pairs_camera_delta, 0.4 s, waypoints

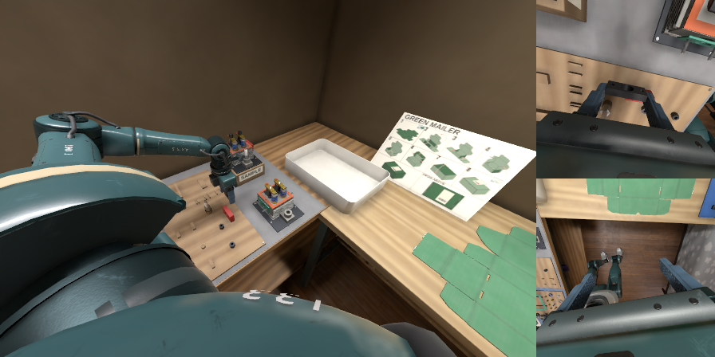R 452 73 54, 0 74 67, 79 41 -46, 110. L -156 62 686, -1 74 67, 59 54 -60, 63. Base. Head 38 42. Camera 584, 0 -74 -67

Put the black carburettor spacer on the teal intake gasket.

R: position x=+0 y=+0 z=+0 rotation rx=+0.0 ry=+0.0 rz=+0.1 | L: position x=+83 y=+22 z=-32 rotation rx=+0.3 ry=-0.2 rz=-0.5 grip=-8 | base forward=+0 left=+0 turn_left=+0.0 | head pan=-0.1 tilt=+0.0
